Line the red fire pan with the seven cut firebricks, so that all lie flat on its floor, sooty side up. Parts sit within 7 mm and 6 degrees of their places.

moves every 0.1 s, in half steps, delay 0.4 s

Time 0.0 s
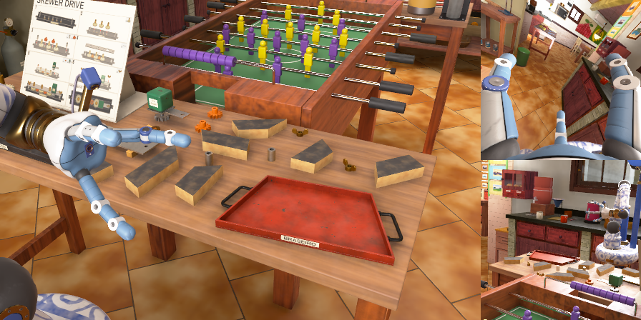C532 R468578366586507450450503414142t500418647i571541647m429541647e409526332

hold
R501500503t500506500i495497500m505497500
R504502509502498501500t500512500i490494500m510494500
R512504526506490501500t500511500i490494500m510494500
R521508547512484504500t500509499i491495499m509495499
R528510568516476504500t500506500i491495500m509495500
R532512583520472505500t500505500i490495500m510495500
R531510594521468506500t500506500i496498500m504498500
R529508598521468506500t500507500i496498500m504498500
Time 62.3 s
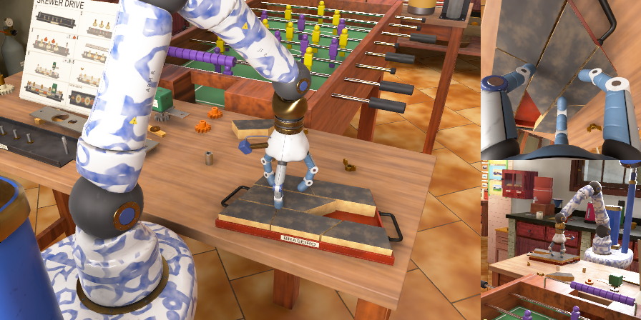C532 R524645449500600500532500595071t500447647i533522646m468521645e471531413

R500492500t500503500m497501500
R499486502t500503500i502500500
R499480506500498500500
R495480522500496500500
R490482551500494500500
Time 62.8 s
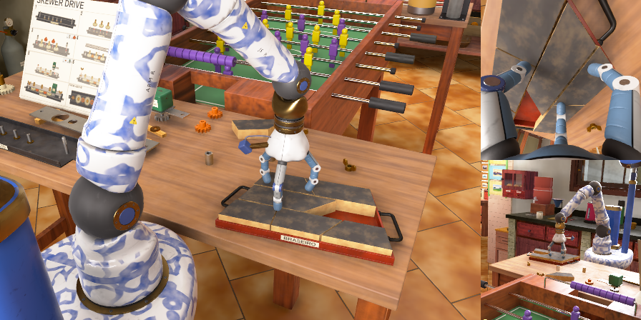C532 R524645449500600500532500595097t500442646i548529647m452528647e471531413

R488484581500492500500
R485482606500488500500
R480482620500486500500
R477484625503486499500
R478490628503486499500
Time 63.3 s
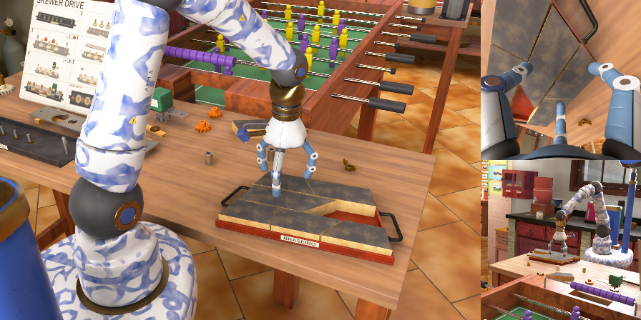C532 R522640458500600500528500596096t500443647i548528647m452528647e470532415

R478494628503486499500
R478500628503486499500
R480506629503484499500
R483512628503484499500
R484518629503486499500
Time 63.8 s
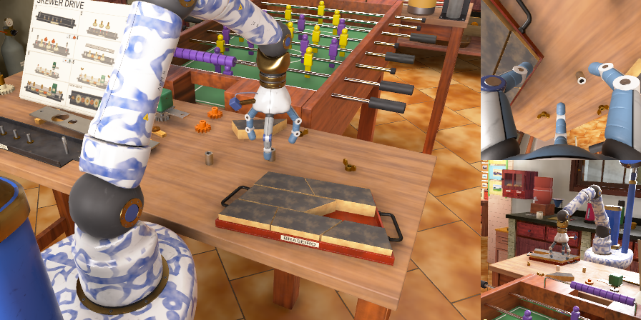C532 R516636491500600500515500599096t500443647i548528647m452528647e472540431

R487520623503486499500
R489522611503486499500
R493518586503490499500
R496512552503494499500
R502506523
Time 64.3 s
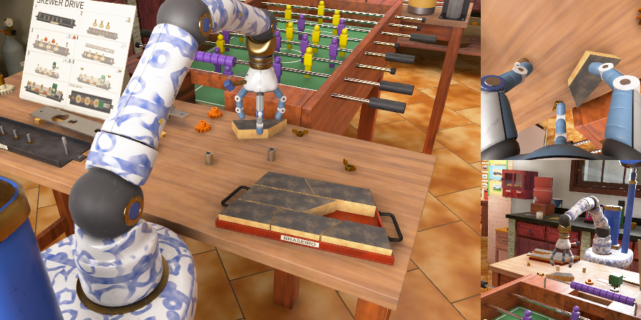C532 R511639524500600500502500600096t500443647i548528647m452528647e476561452

hold
R501500503
hold
hold
R503514499
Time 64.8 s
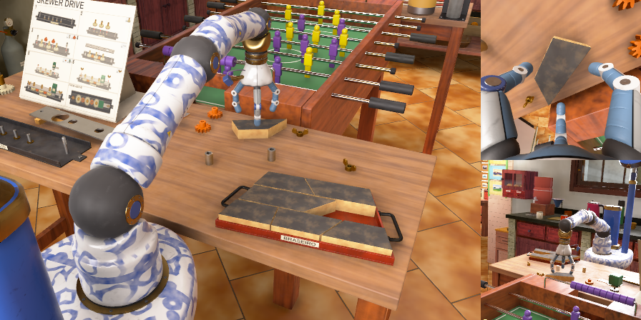C532 R510642537500600501497499600096t500443647i548528647m452528647e478578461

R503528499
R501532498498498499500
R501528498t500503500i498499500m502498500
R500520500t500508500i493496500m507496500
R500514500t500511500i490494500m510494500
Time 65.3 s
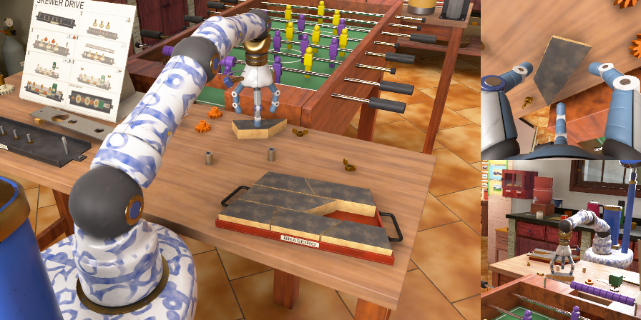C532 R510645537500600501497499600096t500443647i548528647m452528647e478578461

R500508500t500510500i490494500m510494500
Rt500499500i498499500m501499500
Rt500504499i495496499m505496499
Rt500510499i489492498m512492498
Rt500515498i485490497m516490497
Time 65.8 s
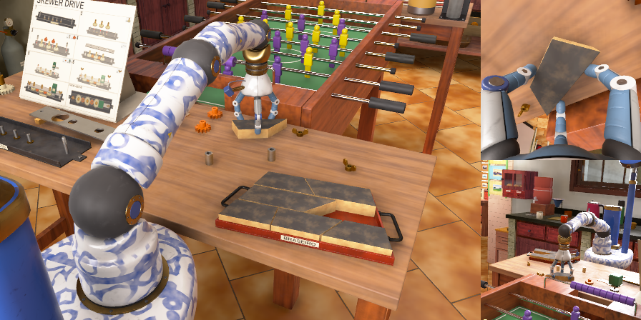C532 R510649537501600501496499600080t500451647i541524647m459524647e478580462

Rm514490497
Rt500519497i486488496m514488496
Ri489488497m513487497
Rt500517497m512487496
R501494498
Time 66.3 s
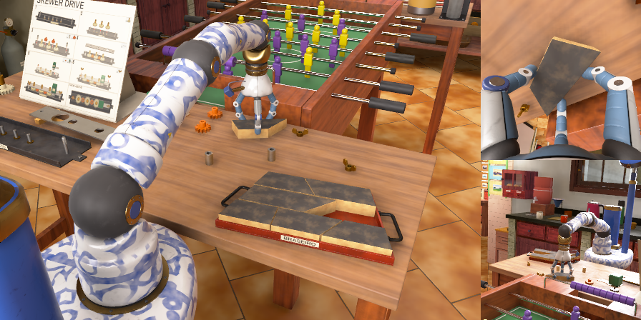C532 R510650537501600500496500600072t500452647i535522646m465523646e478580462

R501484498i490488497m511486496
R500468500
R498454499500502500500i490487497m510485496
R500450491500512500500
R500450478500524500500
R503460459500546500500i492487497
R506466440500566500500m510485496
R511470425500578500500
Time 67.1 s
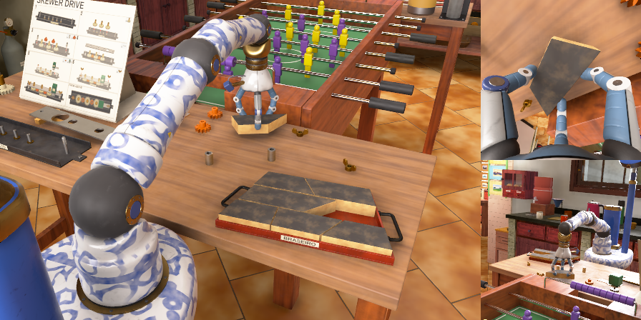C532 R510643536501600500498500600072t500451647i535522646m465522646e477577461

R517470417500584500500i493488497m509485497
R523472413498586499500
R529474412498588499500
R534476410497588501500
R537480409499588502500i486491496m516491496
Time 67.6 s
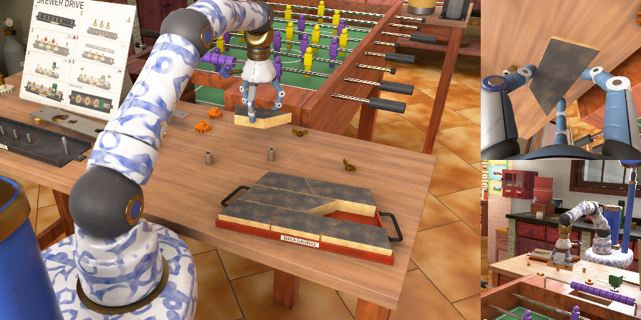C532 R512634523501600501548499588072t500450646i535521646m465521646e474557450

R541484409498586499500
R545488406498586499500
R548492405498586499500i491491497m512487496
R550496404498588499500i492490497m509486496
R551502403498588499500
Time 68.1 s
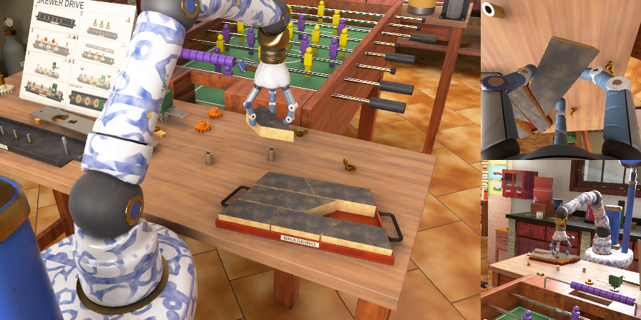C532 R520629499500600501596500527070t500451646i533521646m466522646e470544437

R553504404498586499500
R553508404498586499500
R554512402498588499500i492489497m509486496
R553516404498586499500
R553518404498586499500e521510504
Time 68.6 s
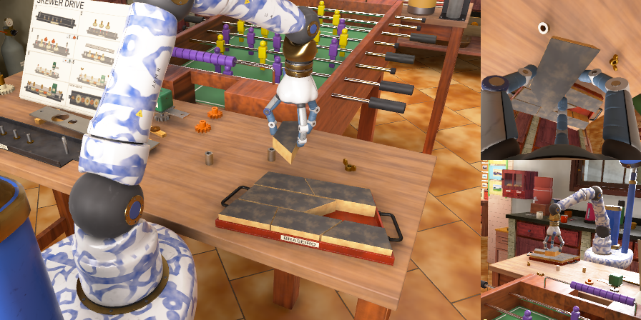C532 R533628474500600500587500450068t500451646i531522645m468522646e471539430

R551522403498588499500i493489497m508485496
R548522405498584499500
R541522413498576499500
R532518427498566499500i494489498m508485496
R522512453498544499500
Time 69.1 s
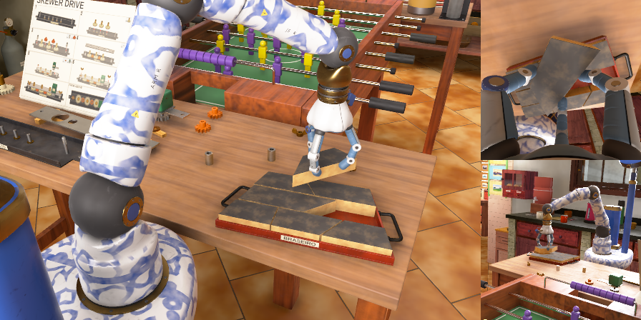C532 R548633449500600500525500403068t500451646i531521645m468522646e476540429

R510506476500522500500
R504502491500508500500
Ri495488497m507485496
R500496500
hold
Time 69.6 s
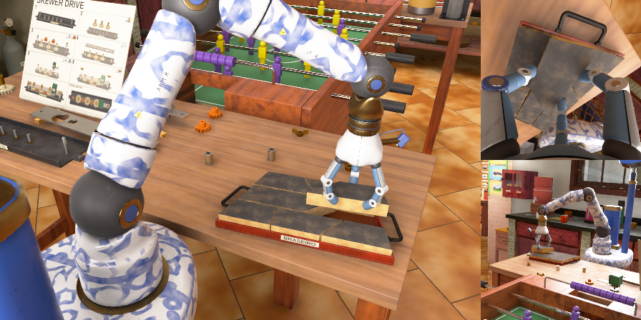C532 R557638431499600500469499405068t500450646i531521646m468521646e482543429

Ri496489498
hold
R498500499501500498500
R495504497502498496500i497489498m506485497
R495508497
